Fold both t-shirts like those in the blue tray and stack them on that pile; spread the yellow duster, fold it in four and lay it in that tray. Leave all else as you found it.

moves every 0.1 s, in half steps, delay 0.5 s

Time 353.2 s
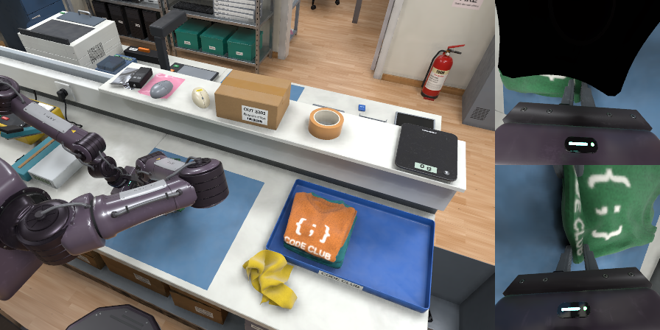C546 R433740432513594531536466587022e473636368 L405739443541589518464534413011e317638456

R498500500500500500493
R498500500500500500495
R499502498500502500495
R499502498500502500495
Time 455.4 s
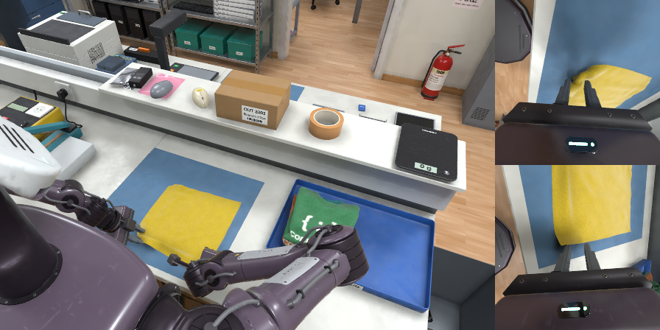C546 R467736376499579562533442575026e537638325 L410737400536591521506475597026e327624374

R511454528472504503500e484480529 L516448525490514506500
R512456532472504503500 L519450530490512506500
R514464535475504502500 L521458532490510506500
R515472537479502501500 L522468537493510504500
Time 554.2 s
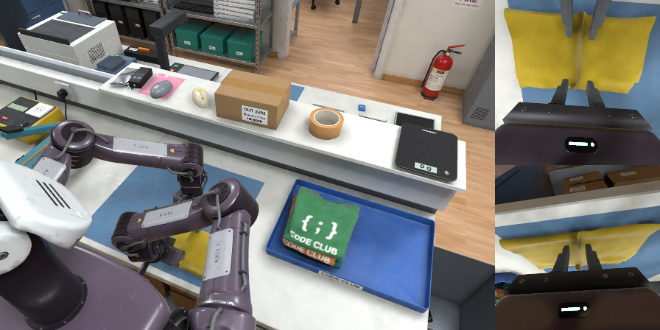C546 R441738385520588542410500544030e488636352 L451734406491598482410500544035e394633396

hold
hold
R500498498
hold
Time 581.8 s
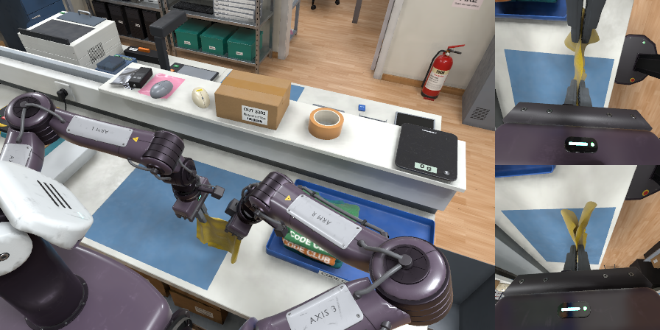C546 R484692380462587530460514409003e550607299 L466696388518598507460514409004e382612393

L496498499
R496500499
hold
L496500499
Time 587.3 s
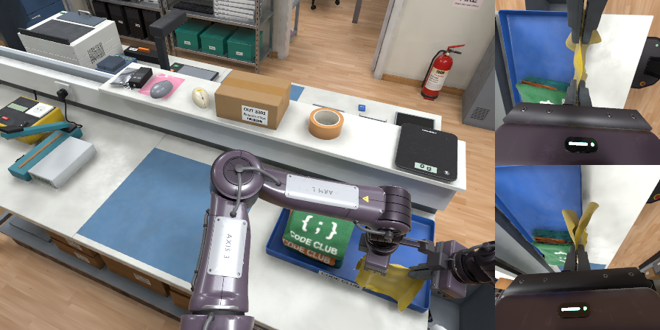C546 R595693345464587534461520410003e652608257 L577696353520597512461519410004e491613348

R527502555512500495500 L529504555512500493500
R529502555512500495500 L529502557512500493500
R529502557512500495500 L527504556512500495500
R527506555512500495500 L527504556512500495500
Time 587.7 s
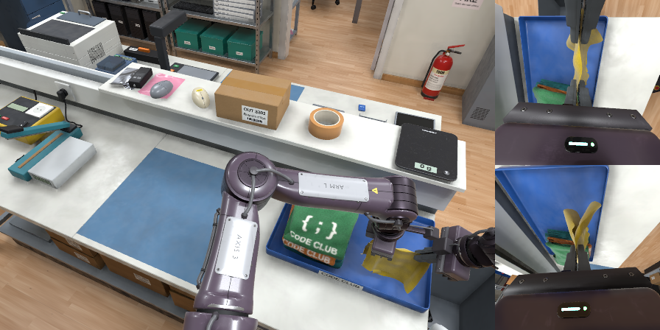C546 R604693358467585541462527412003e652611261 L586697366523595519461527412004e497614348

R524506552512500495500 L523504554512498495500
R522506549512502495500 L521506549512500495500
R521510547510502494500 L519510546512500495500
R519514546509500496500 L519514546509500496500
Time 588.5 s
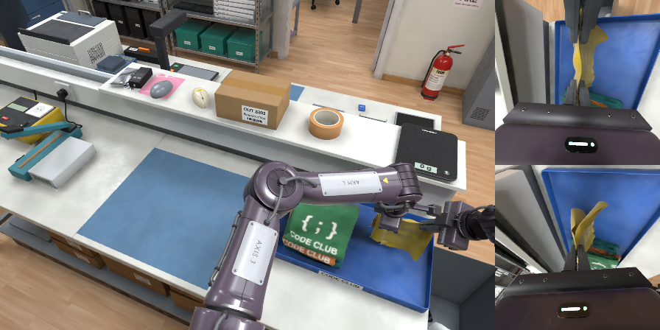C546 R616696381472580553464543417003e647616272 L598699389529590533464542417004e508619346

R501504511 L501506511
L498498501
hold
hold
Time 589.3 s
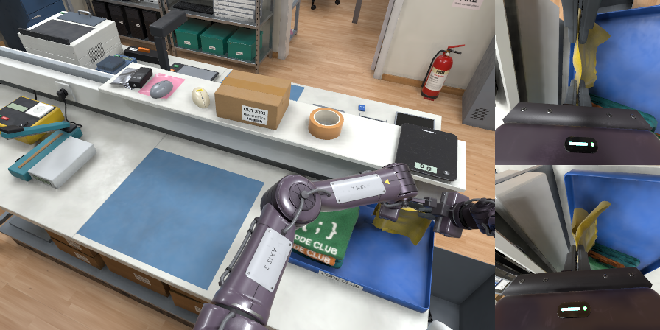C546 R622702396475576560466552421003e643622281 L605706404533585541465551421004e515625345

R497498497
hold
hold
hold
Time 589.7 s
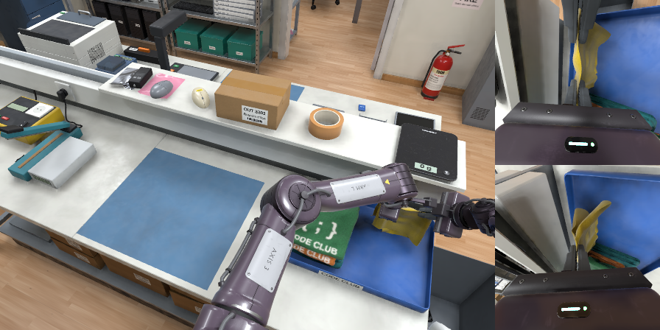C546 R622702396475576560466552421003e643622281 L605706404533585541466551421004e516625345

hold
hold
hold
hold
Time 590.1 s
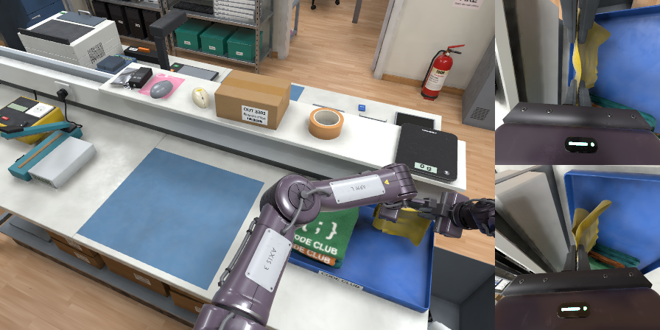C546 R622702396475576560466552421003e643622281 L604706404533585541465551421004e515625345

hold
hold
hold
hold
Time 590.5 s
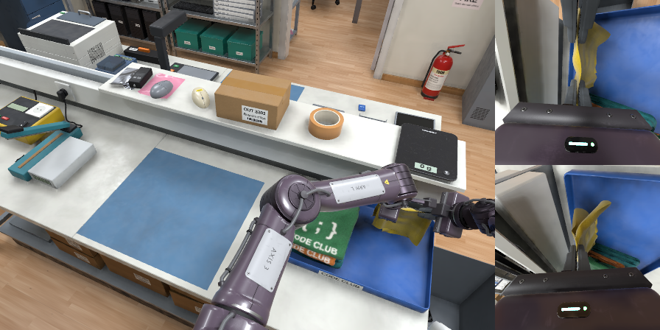C546 R622702396475576560466552421003e643622281 L604706404533585541466551421004e515625345

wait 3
R497506495 L495506497
R496514493 L494514492
R494522490 L492520490
R493524486 L491524487
R488526474 L488526476
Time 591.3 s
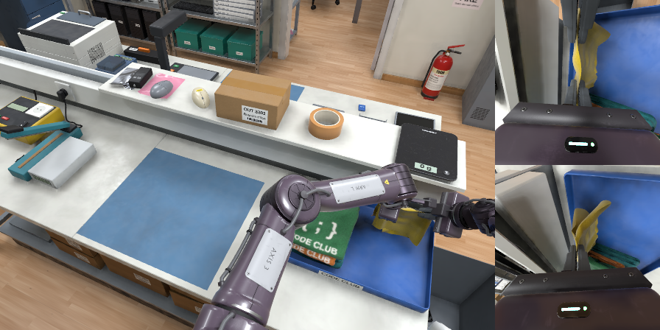C546 R622702396475576560466552421003e643622281 L604706404533585541466551421004e515625345

R484524465 L482524466
R481520460 L479520460
R479514460e518516480 L478516457
R479512460498500501500 L480514458
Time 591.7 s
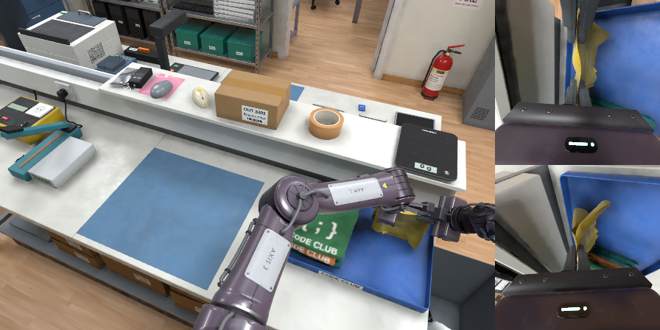C546 R622706395475576560466552421003e643624281 L604710403533585541466551421004e515627345

R481514460 L481512460498500501500e493498502
R484516465498500501500 L482516466e498500501
R485518469496500501500 L483518469498500501500
R487522472496500501500 L487522472496500501500
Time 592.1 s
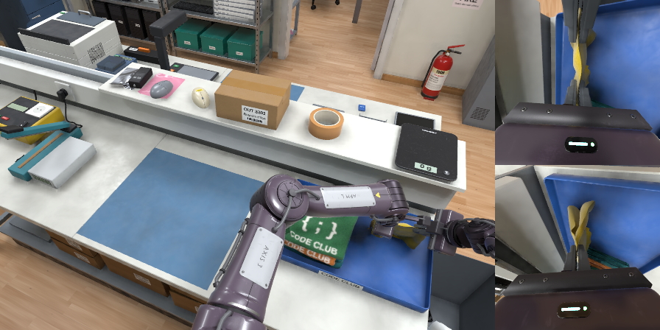C546 R619711387475576561466552421003e646625277 L601715396533585541466551421004e511628347

R488524474 L488524476496500501500
R488522481498500501500 L488522481498500501500
R491518485 L491518485498500501500
R494510492498500500500 L494508492
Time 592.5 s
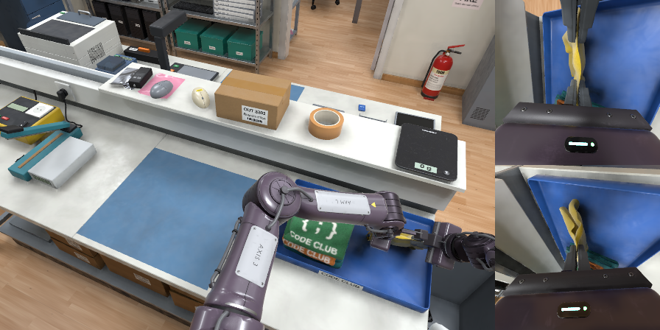C546 R615715379474576559465550420003e650627272 L597719388533586540465550421004e507627348

hold
hold
R499496498
hold
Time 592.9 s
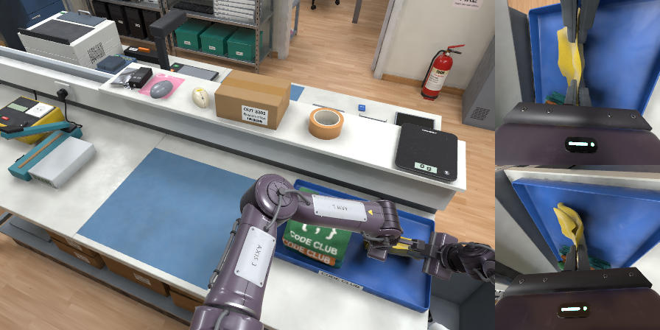C546 R613720375473578557465547419003e651629271 L595724383532587537465547419004e506629349

hold
L498498500
hold
hold
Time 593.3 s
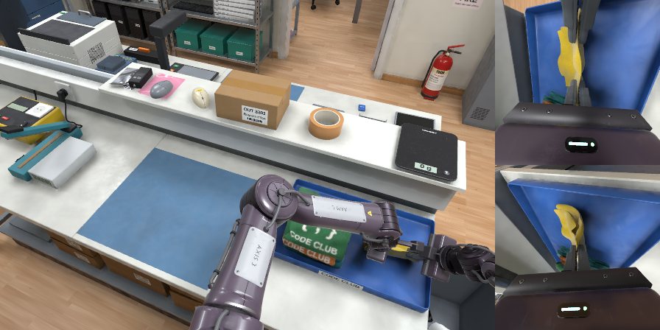C546 R613721374474578557465547419003e651629271 L595725382532587537465547419004e506630349

R495504495 L495504495
R494510490 L494510490
R493516486 L491514485
R492518483498500501500 L490518483498500501500
R490518483 L490520483
R490518483 L492518483
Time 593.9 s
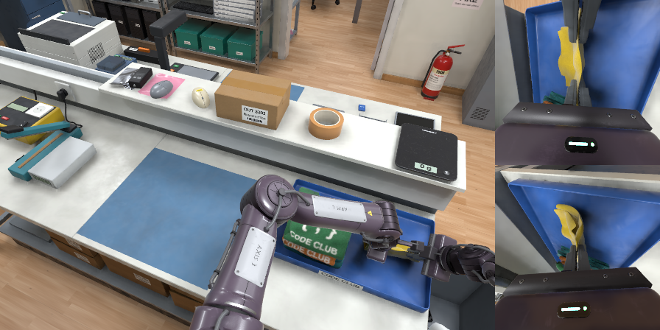C546 R613721374474578557465547419003e651629271 L595725383532587537465547419004e506630349

R492520483498500500500 L492518483498500500500
R492520483 L492520483
R492518483 L490520483
R492518483500500502500 L490520483500500502500e509510498
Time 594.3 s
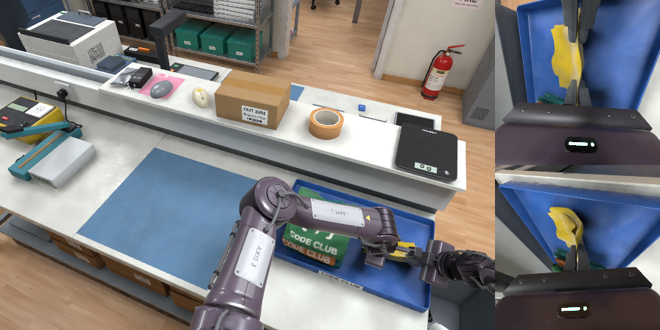C546 R612724372473578556465546419003e651631270 L594728380531588536464546419004e506632349

R491516485 L491516487e511506499
R494512490498500500500 L494510490
R497504495 L495504495498500500500
R497502497
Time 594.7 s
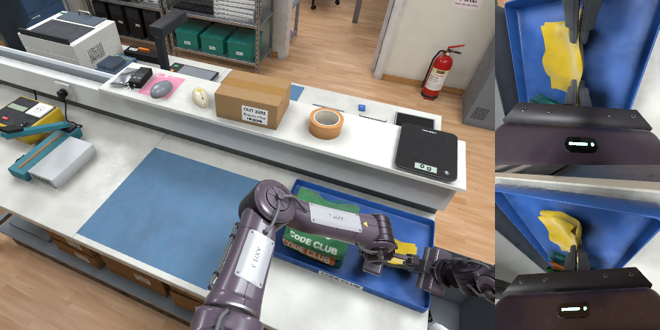C546 R610729369473579555465545418003e652633270 L593733377531588535464545418004e505634349

hold
hold
R499498498500500500514 L499498498500500500514
R499498498500500500507 L499498498500500500506
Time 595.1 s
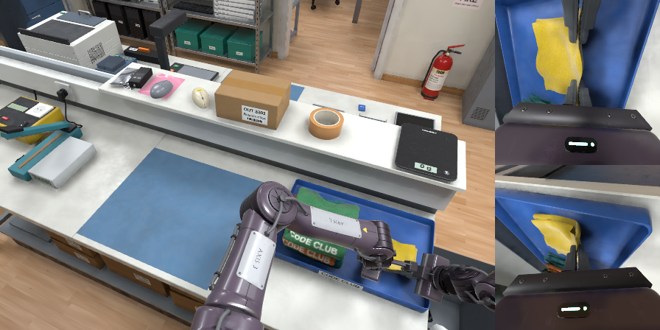C546 R609733366473579554464544418003e652634269 L591736374530589535464544418004e506635349

hold
hold
hold
hold
R497498497500500500521 L497498497500500500522
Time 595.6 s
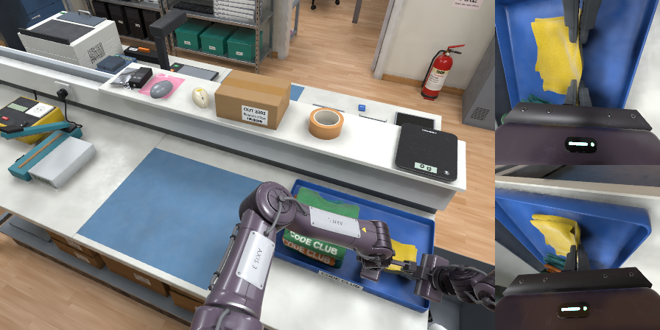C546 R609733366472579554464544417003e652635270 L591737374530589534464543418004e506636349

R495498495
R496496493498500501529 L495498495498500500530
R494496490496500501500 L493496488496500501500
R491496487496500501523 L492496483495500503500
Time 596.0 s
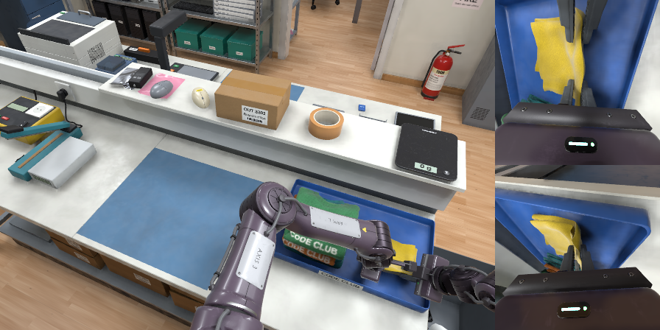C546 R609733366472580554464544417012e652635270 L591737374530589534464543417014e506636349

R489496485495500503500 L490496483495500503500
R492496483493500502500 L490496483495500503500
R492496483493500502500 L491496485493500502500
R491496485495500503500 L491498487493500502500
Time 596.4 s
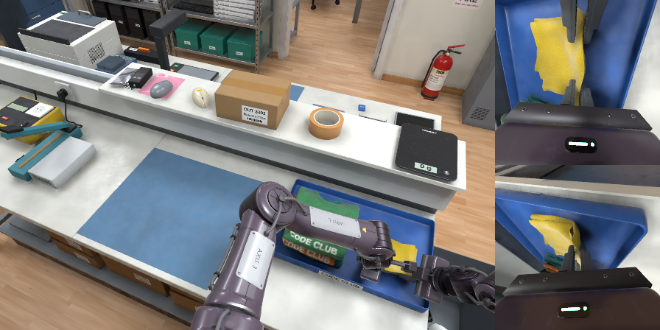C546 R609733365472580554464543417010e652634269 L591737373530589534464543417009e505636349

R493498488495500503500 L493498488495500503500
R494498490495500503500 L494498490496500501500
hold
L497498497
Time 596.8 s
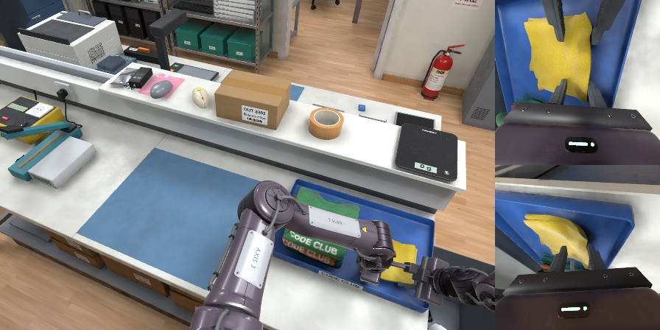C546 R608733362471581551463539416040e653634269 L590736370528591530463539416039e505635349

hold
hold
R497484497500500500504 L497486497500500500504
R497468497500500500509 L497470497500500500509
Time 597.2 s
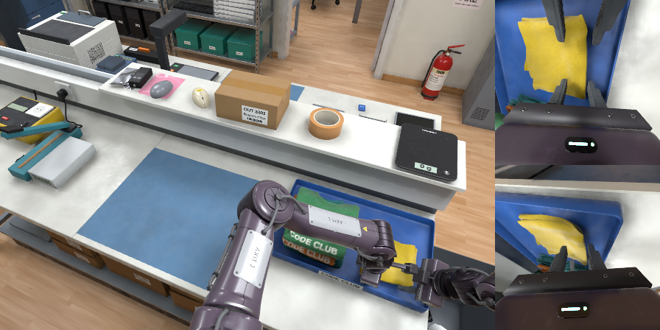C546 R607732359469583547463535414040e653633268 L589736368527593526462535414039e504635350

R497456495 L497456497
R495452495500500498513e499472496 L495452495500500500513e498470500
R496450493 L494448492
R495450488499500498507 L490446491500500500503
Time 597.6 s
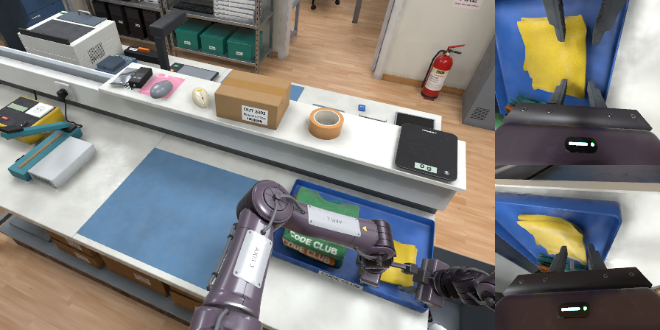C546 R607732359469583546462534414040e653633268 L588736367527593525462534414039e504635350

R495450480497502495500 L483444485500498502500
R492450473497502495503 L474440481501498502504
R491452469498502493500 L468440479501500502500
R491454469498502493503 L466444481501498504503
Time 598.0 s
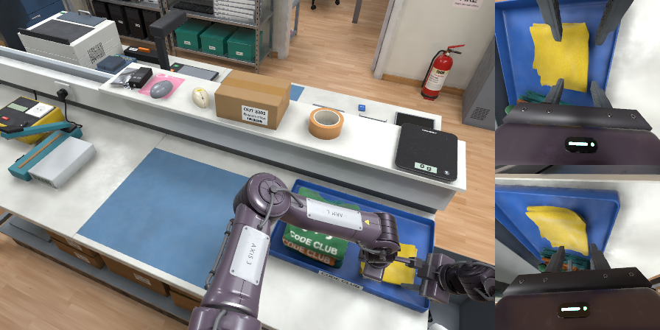C546 R606723359469583547463535414053e654628265 L588726367527593525462534414052e502630350

R493460471497502495500 L463452484501498504500
R492468473497502497504 L462458488503498505504e479468495
R494470476499502498500 L456462495503498505500
R494470476501500496504 L451464498503498505503
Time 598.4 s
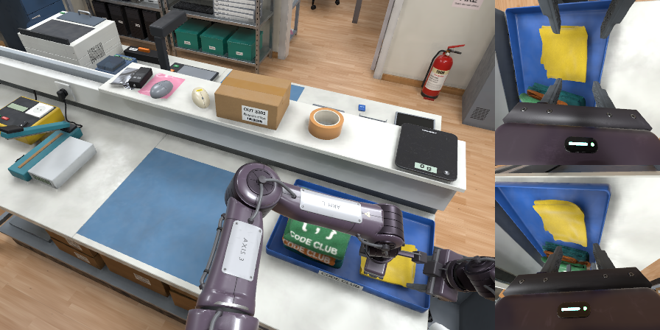C546 R606712354472584546463534414059e655622261 L584714363525593526463534414059e498623350

R494472474 L443464498505498505500
R494472474503500497503 L438464499507496506504
R496474474 L438466501507496506500
R498474475503500497503 L437468502506498508503e459476490
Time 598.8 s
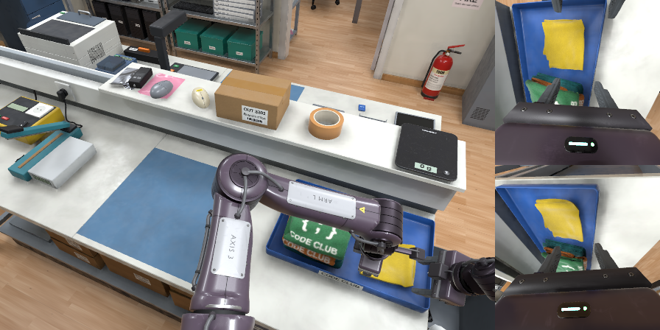C546 R604704348476586545462534414066e656618256 L576704361522593528463535414066e492616349

R497478479 L437470502506498508500e461462482
R497480481502502499500 L439474503505496505500e462464480
R497484481503502497500 L444478502505496505500e463478484
R496486483503500497504 L450480504505498503504e469482484
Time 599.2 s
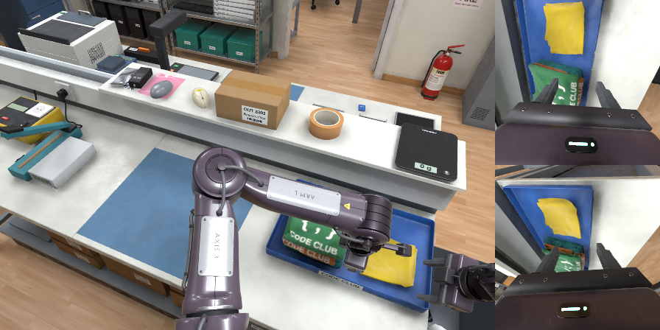C546 R604698343478586546463537415073e657616250 L564696360518593532463537415073e483611348

R500490485 L457486506505498503500e474486487
R501492490 L468490504503498503500
L481496501
R499498498
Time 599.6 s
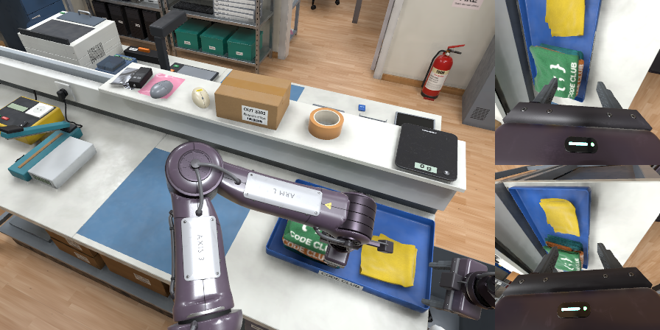C546 R604693338480585548463539416076e658615245 L551690361513592537463539415076e474604344

hold
hold
L499498498
hold
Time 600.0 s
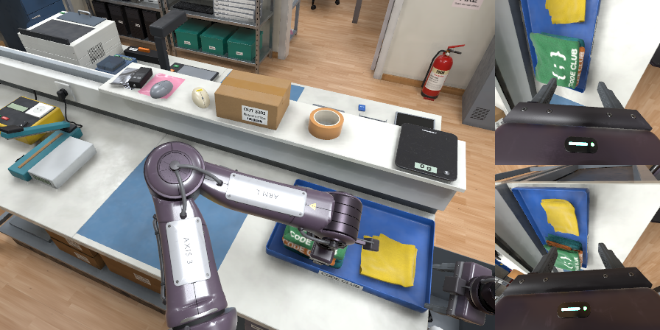C546 R604691336481585549463540416080e659615242 L543687362511591540464541416080e467601341

hold
hold
hold
hold
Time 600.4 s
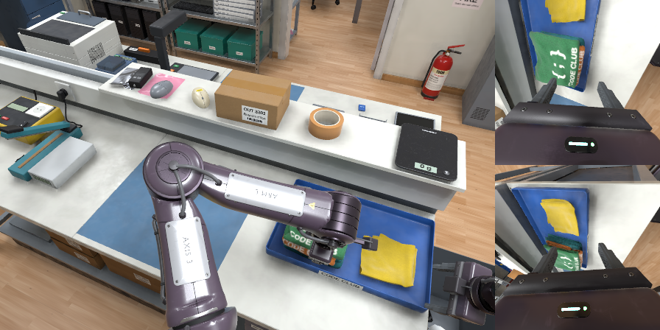C546 R604691336481585549463540416080e659615242 L543687362510591539464540416080e466601341

hold
hold
hold
hold
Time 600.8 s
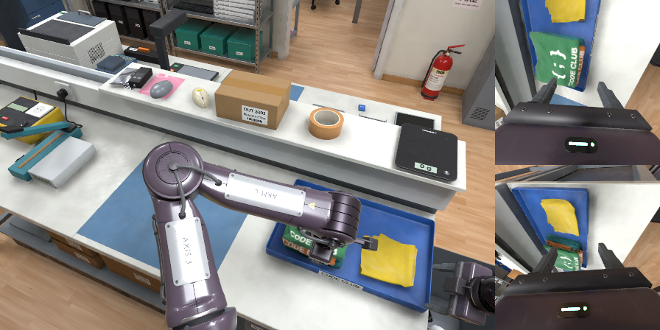C546 R604691336481585549463540416080e659615242 L543687362510591539463540416080e466601341

hold
